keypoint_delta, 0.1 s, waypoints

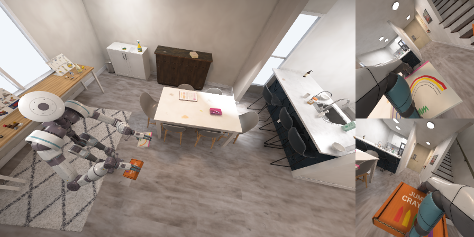R -364 1373 346, 34 94 6, 91 -32 -27, 119, tips 22 -20 148, 30 137 149, 6 135 153. L -299 1376 687, 34 94 8, -94 33 9, 119, tips 22 26 145, 31 -138 149, 7 -138 152. Base. Camera 1660, 7 79 60, 100 -8 0

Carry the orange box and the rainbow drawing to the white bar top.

R501501499507499498498499502t498510502i500488504m500488502 L502500499499500500499501500t498491503i500516505m500516503 B528494501
